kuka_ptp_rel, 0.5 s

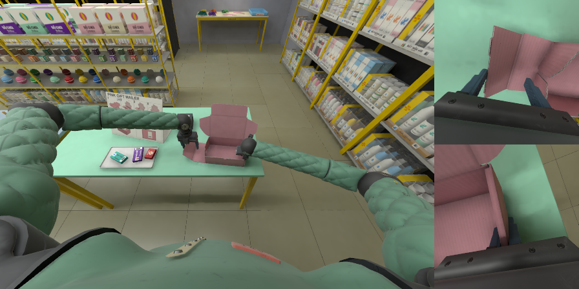R joints 48 39 -80 108 30 -76 73, 706 -108 22, 41 -1 -91, -2 -100 0, 9. L joints 76 49 -106 105 74 -64 60, 698 236 71, 0 -5 -100, -1 -100 5, 80. Torso joints 819. Base. Head 6 50. Camera 139 7 793, 63 7 -77, 10 -99 0

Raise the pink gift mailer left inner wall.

R: PTP_REL {A1 0.00, A2 0.04, A3 0.03, A4 -0.04, A5 0.08, A6 0.09, A7 -0.06}
R: GRIP(0.0)
L: PTP_REL {A1 -4.06, A2 1.52, A3 0.62, A4 -3.78, A5 3.83, A6 8.23, A7 -7.31}
L: GRIP(79.6)
SET_base({forward 0.1, left -0.1, turn_left -0.10})
